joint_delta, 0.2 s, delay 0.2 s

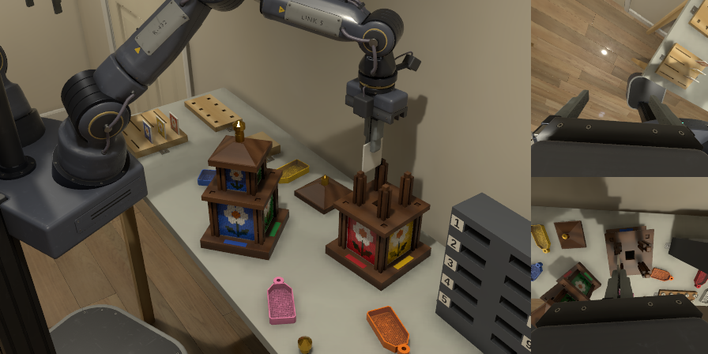R joints 24 39 -66 61 32 79 -64, 320 -674 259, 0 0 -100, -25 -97 0, 2. L joints 6 8 -10 93 -19 74 -12, 401 382 334, 0 0 -100, 0 -100 0, 110. Torso joints 579. Base. Camera -635 -1119 885, 67 49 -56, 57 -82 -4

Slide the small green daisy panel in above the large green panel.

R502504505510502487497498 B500500500
